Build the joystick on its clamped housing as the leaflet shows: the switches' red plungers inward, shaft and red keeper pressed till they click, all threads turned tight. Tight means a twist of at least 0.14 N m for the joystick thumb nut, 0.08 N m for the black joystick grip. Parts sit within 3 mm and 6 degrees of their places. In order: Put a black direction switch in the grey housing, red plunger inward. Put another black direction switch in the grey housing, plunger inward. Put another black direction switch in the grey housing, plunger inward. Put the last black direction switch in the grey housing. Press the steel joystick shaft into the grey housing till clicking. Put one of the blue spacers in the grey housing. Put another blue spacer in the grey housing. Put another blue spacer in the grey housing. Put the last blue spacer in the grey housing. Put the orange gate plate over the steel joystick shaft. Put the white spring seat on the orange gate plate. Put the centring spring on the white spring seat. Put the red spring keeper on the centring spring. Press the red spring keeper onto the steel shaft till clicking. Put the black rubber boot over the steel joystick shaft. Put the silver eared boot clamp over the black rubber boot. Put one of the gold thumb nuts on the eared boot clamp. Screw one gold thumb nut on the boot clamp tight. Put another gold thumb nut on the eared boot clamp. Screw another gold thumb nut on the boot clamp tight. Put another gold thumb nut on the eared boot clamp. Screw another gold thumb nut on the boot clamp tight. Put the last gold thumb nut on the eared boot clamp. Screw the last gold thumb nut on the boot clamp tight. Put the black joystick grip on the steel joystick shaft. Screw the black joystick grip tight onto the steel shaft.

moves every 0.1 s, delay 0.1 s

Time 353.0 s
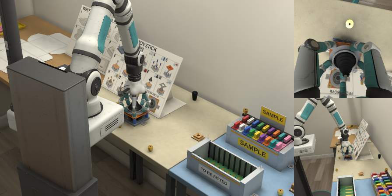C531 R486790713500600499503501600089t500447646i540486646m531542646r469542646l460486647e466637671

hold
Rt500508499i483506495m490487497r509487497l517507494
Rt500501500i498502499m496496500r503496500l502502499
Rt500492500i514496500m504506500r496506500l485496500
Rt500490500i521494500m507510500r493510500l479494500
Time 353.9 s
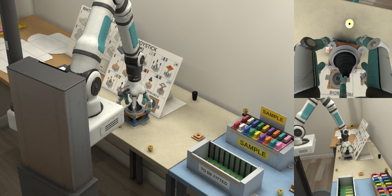C531 R486791713500600499503501600113t500436646i561480647m538552647r462552647l439480647e466637671

Rm499500500
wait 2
R500493499m500499500
R500486499
R500476499
R500469499
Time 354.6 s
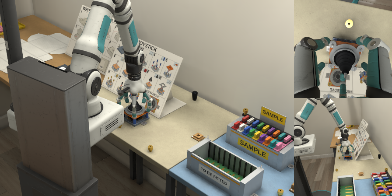C531 R486788713500600499503501600112t500436646i561480647m538552647r462552647l439480647e466636669

R500473499
R500482498
R501491499
R501497499
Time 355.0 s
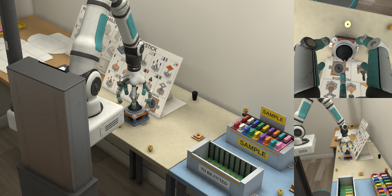C531 R486777713500600500503500600112t500436646i561480647m538552647r462552647l439480647e462629662

hold
hold
Rt500503500i497501500m498497500r502497500l503501500
Rt500506500i494502500m496494500r504495500l506502500
Rt500509500i491503500m494492500r506492500l509503500
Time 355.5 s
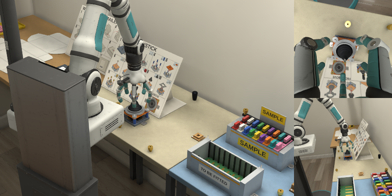C531 R486776713500600499503501600109t500438647i560481647m537551647r463551647l441481647e462629662

Rt500511500i489503500m493491500r507491500l510503500
Rt500511500i489503500m493491500r507490500l511503500
Rt500511500i489504500m493491500r507490500l511504500
Rt500511500i489504500m493490500r507490500l512504500
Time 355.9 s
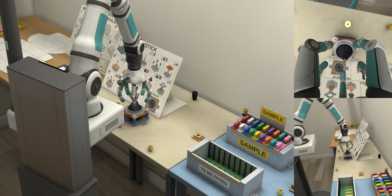C531 R486776713500600499503501600084t500450647i548484647m529540647r470541647l452484647e462629662

Rt500511500i488504500m493490500r507490500l512504500
Rt500511500i488504500m493490500r507490500l512504500
Rt500511500i488504500m493490500r507491500l511504500
Rt500508500m495493500l505502500
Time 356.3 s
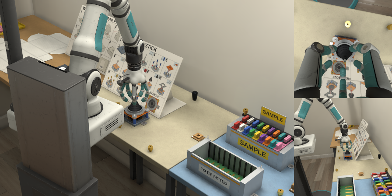C531 R486777713500600499503501600056t500464647i535489647m521529647r479529647l466489647e462629662

Rt500504499i493502498m496495498r504494498l507502498
Rt500501500i498500500m499499500r501499500l502501500
Rt500503500i497501500m498498500r502497500l504501500
Rt500504499i494502498m497495498r503496498l506502498
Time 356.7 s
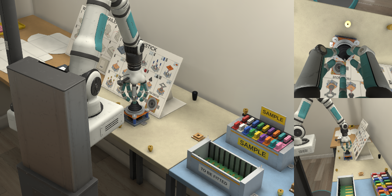C531 R486776713500600499503501600043t500470646i528491646m517524646r483524646l472491647e462629662

Rt500501500i499500500m500499500r500499500l501500500
Rt500501500i498501500m499499500r501499500l502500500
Rt500505498i493502497m496494497r505494497l508502497
R499498501t500500501i501500501m500501501r500500501l500500501
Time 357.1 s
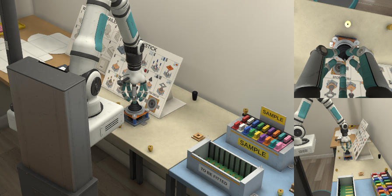C531 R486776713500600499503501600035t500474646i523492646m515520645r485521646l476492646e462629662

R497495506t500499501m501501501l498500501
R492492514
R485492524501499500500
R478501530500498500500i501500500
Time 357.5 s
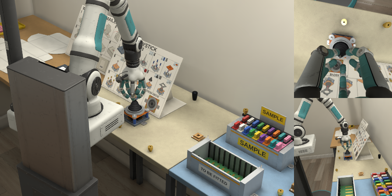C531 R484774718500600500503500600037t500473647i525492647m515521646r484521647l475492647e461629662

R472515532500498500500
R471525531501498500500
R473527531501498500500
R478527527501498501500
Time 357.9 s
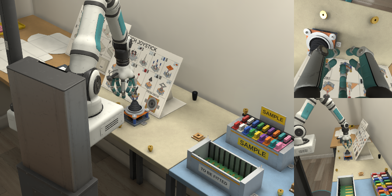C531 R471783735501600499499501600037t500473647i526492647m516521646r484522647l475492647e456639676

R484529519
R490526510
R495519504
R498510501
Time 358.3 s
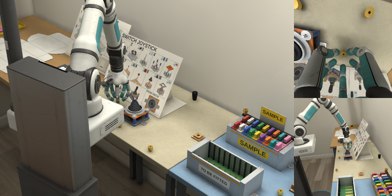C531 R465795741500600500498500600037t500473647i526492647m516521646r484522647l475492647e455647685

R500503499
hold
hold
hold
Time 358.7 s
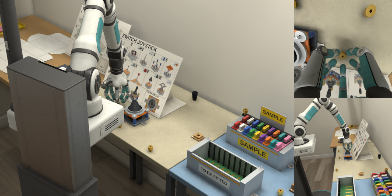C531 R465796741500600500498500600037t500473647i526492647m516521646r484522647l475492647e455648685

R501504499500499500500t500504500i497501500m498498500r502497500l503501500
R501510499t500504499i495501498m497497499r503496498l505501498
R501512499t500501500i498500500m499500500r501499500l502500500
R501511498t500501499i498500499m499499499r501498499l502500499
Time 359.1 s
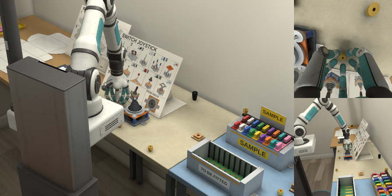C531 R466800741500600500498500600031t500476646i522493646m514519646r486519646l478493646e455651687

R500506498t500506498i492503497m495493497r505493497l508503497
Rt500501500i500500501m500500501r500500501l500500501
Rt500502499i497501499m499498499r502498499l503501499
Rt500497502i504499502m502503502r498503502l496499502
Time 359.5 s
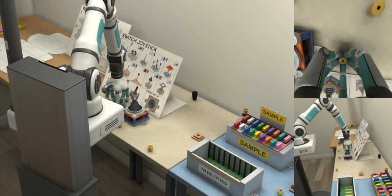C531 R466801741500600500498500600026t500479645i520494645m512517645r488516645l481494645e455652688

Rt500500501i500500501m501500501r500500501l500500501
Rt500503501i498501501m499498501r501498501l502501501
Rt500505500i496501500r502497500l504501500
Rt500505500i495502500m497496500r503496500l505502500
Rt500505500i495502500m497496500r503496500l505501500
Rt500505500i495502500m497496500r503496500l505502500
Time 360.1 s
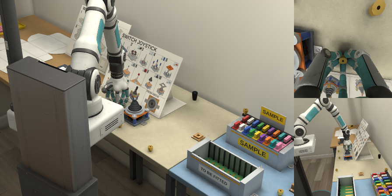C531 R466801741500600500498500600020t500482647i517494647m511515647r489514647l483495647e455652688

Rt500501500i500500499m498498500r500500499l500500499
Rt500503498i494502497m497496497r504495497l506502497
Rt500507495i489503493m494491493r507491493l512504493
Rt500510494i485505491m492488491r509488491l515505491
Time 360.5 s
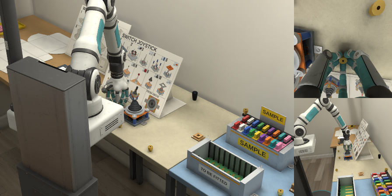C531 R466801741500600500498500600017t500484646i516495647m510513646r490513646l484495647e455652688

R501498499i486504492m492489493r508489493
R501491499500499500500m492490493l514504492
R502484498500495500500
R506479496500480500500
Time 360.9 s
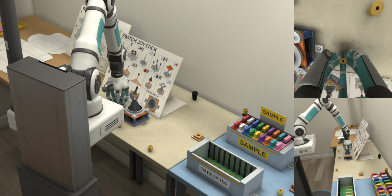C531 R466798741500600500494500600015t500485646i516495646m510513646r491513646l485495646e455650687

R510478494500465500500
R512481493500457500500
R513485492500453500500
R514487491500451500500
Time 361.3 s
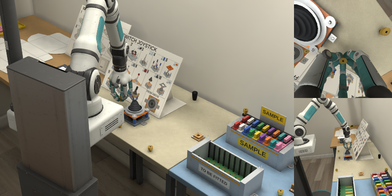C531 R471790738500600500438500578015t500485646i516495646m510513646r491513646l485495646e457644681

R515487491500451500500
R519485489500453500500m491491493l514503492
R521484487500455500500
R524484485500457500500
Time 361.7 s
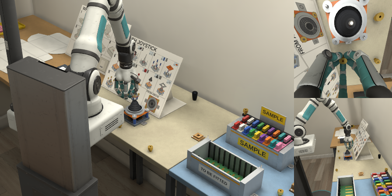C531 R479784734500600500402500518015t500485646i516495646m510513646r491513646l485495646e460640676

R526486485500460499500
R518497488500473499500
R508508494500487500500
R502508497
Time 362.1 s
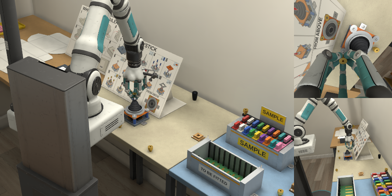C531 R486783729500600500403500477015t500485646i516495646m510513646r490513646l485495646e464638673

R501502499i486502493
hold
hold
R501501498
R501503498501500499500
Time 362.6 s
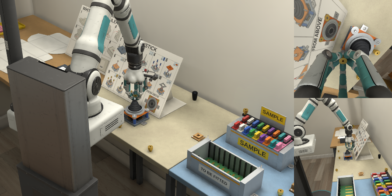C531 R487784729500600500403500476015t500484646i516495646m510513646r490512646l485495646e464639674

R501505499
R500505499
R500504499
R500503499
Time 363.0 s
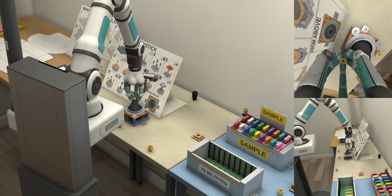C531 R487787729501600500403501476015t500484646i516495646m510513646r490512646l485495646e465640675

R500503499
hold
hold
R501500498
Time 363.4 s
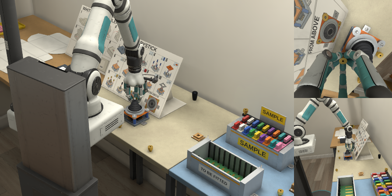C531 R487788729501600501403501476015t500485646i515495646m509513646r490513646l485495646e465641676

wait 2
R500500499498513500500
R500500499496528500500
R500499499496539499500
R500499499496545499500
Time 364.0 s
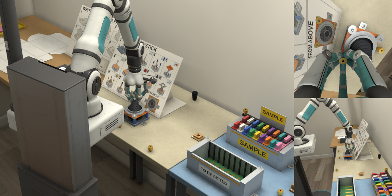C531 R487788729501600497400501504015t500485646i515495646m510513646r491513646l485495646e465642677

R500499499496547498500
R499500499496548497500i487508492l513503493
R499499499497549495500t500507496i491509493m491492494r506490494l511502494
R499499499499551495500t500508496i490510493m491491494l512503494
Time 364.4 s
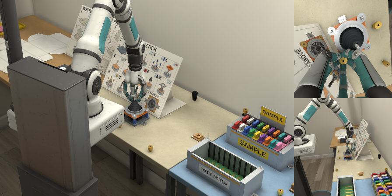C531 R487788729500600490427506568016t500485646i514491646m510513646r491513646l485495646e465644679

R499499499500552495500t500509495i489510492m491490493r508489493l513503493
R499499499500552495500i489511492m492491494r508490493
R499499499500552495500
R500499499500552495500
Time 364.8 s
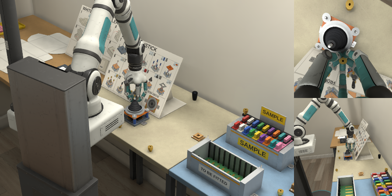C531 R487788729500599490497510599015t500484646i514493646m509513646r490512646l485494646e465644679

R500499499500553494500
R500499499500552494500
R500499499500552495500i490510493m494489494r510490493l514504492
R500499499500552495500
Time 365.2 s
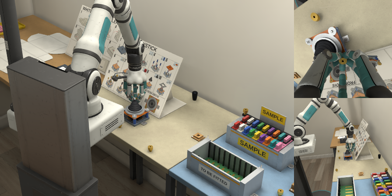C531 R487788729500599490569508572016t500485646i514494646m508514646r489512646l485494647e465644679

R500499499500552495500
R500499499500552495500
R500499499500552495500r511489491
R501499499500552494500
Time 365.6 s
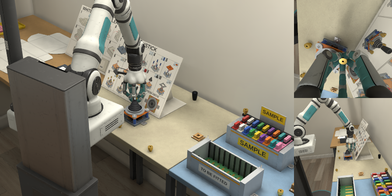C531 R486788729499599490600501501016t500485646i514494646m509514646r489513647l485495647e465644679

R501499499500552494500
R500499498500552495500t499507496i491510494m494488493l514505492
R500498498500552495500
R500498498499552495500
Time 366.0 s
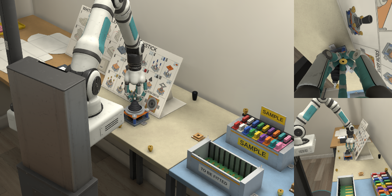C531 R486788730500600490570493429016t500486645i514494646m509514646r490513647l485495646e465644679

R500499498499552495500
R500499498500547495500
R500498498500538496500t499507497i491511493m493487492r511488491l513503493
R500498498500525497500
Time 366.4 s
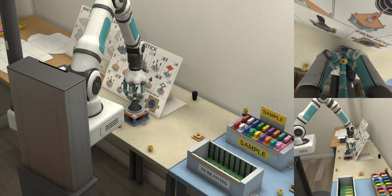C531 R487788730500600490504490401016t500486645i514494646m510514647r490513647l485496646e465644679

R500499498499511499500
hold
R500498497500500500500
hold
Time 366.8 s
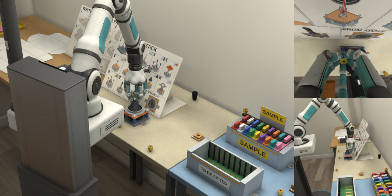C531 R487788730499599490488490401016t500486646i515494646m510514647r490513647l485496646e465644679

hold
R500497498499497500500t500503498i495505497m496493496r505493496l507502497
R500496498499492501500t500500499i499500500m499500500r500500501l501500500
R500494498500482502500t500499500i501500500m500501500r500501500l499500500
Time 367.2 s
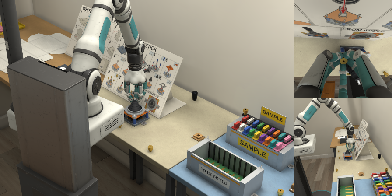C531 R487788730500599490491490401017t500485646i515494646m510514647r490513647l485495647e465644679

R500493499500470503500m501500500
R500495499500460504500t500500499i501500499m501500499r500501499l499500499
R500498499500453505500t500500499m501501499r500501499
R500499499500450505500t500497499i504499499m503503499r498503499l497499499
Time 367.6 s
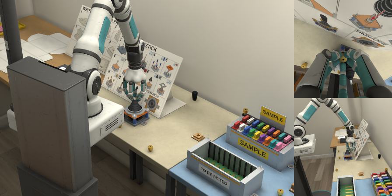C531 R487786730500599490539491409020t500483646i517494646m511516647r489515647l484495646e465643678

R500499499500450505500t500497500i503499500l497499500
R500499499500450506500i502499500m501501500r499502500
R500499499500449506500t500498501i501500501l498500501
R501499498500449505500
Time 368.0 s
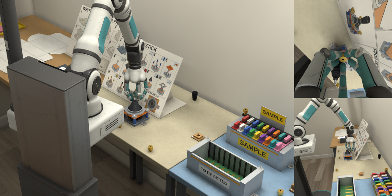C531 R486786730499599489592496462026t500481645i519493646m513518646r487517646l481494646e465643678

R500499498501450505500
R500499499501450505500l499499500
R500499499500450505500t500499500
R500499499500450505500
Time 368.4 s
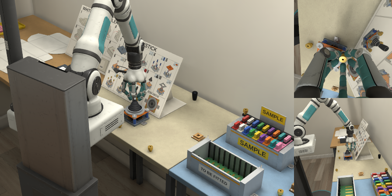C531 R487786730500600490593504537026t500479646i520493646m512518646r487517646l480494647e465643678

R500499499500449506500
R501499498500449505500i501500500
R501499498500450505500
R500499499500450505500
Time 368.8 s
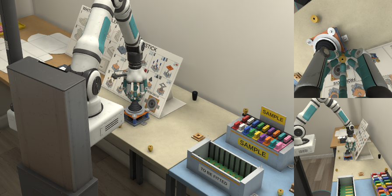C531 R487786730500599490541509591027t500479646i520493646m512518646r487517646l479493647e465643678

R500499499500450505500
R500499499500450505500
R500499499500449505500
R500499499500449505500
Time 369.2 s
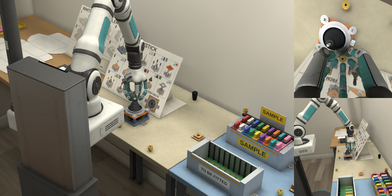C531 R487786730500599490466510593027t500479646i521493646m512518646r487517646l479493647e465643678

R500499499500450506500
R500499499500450506500
R500500498501451505500
R500502498501458504500
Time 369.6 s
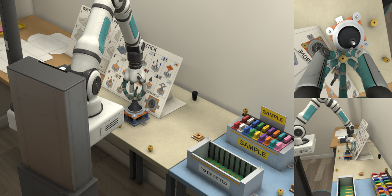C531 R487786730499599489410504543027t500479646i521493646m512518646r487517646l479493647e465643678

R500504497500468503500
R501503498500482502500
hold
R500499499
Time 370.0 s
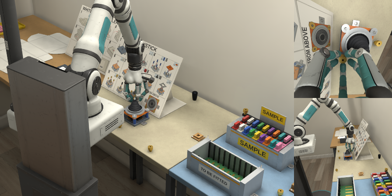C531 R487787730499599489400500505027t500479646i520493646m512518646r487517646l479493647e465644679

hold
Rt500501500i499500500m500499500r501499500l502501500
Rt500504500i496502500m498497500r503496500l505502500
R500499498500502499500
R500499498500506499500t500504500i496502500m498497500r503496500l505502500
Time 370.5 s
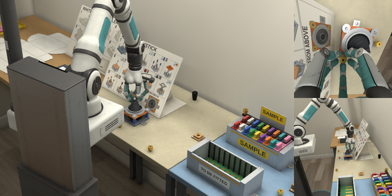C531 R487787730500599490400500506023t500481646i519494646m512516646r489516647l482494647e465644678

R500499499500511499500t500504500i495501500m498496500r503496500l505502500
R500499499500520498500t500499500i500500499m498496500r503496500l501500499
R500499498500530497500i500500499m497496500r500500499
R500500498500540496500t500504498i494503497m497497498r503495497l507501497
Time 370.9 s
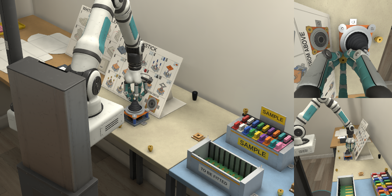C531 R487787730500599489404503529018t500482647i517494647m510513647r491513648l483496647e465643678

R501500498500548495500t500509496i489505495m494493494r506491494l513503494
R501499499500552495500t500512495i485505493m492490492r509487492l518505491
R500499498500552495500m492490492l517504491
R500499498500552494500t500510495r508488492
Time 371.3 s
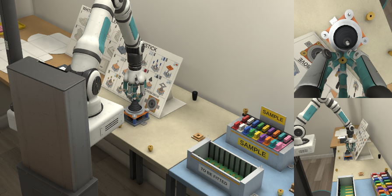C531 R487788730499599489449509585015t500483646i515495646m510512646r492513647l484497647e465644678

R500499498500552494500l517502491
R500499498500552495500
R500499498500553495500m492492494
R500499498500553495500
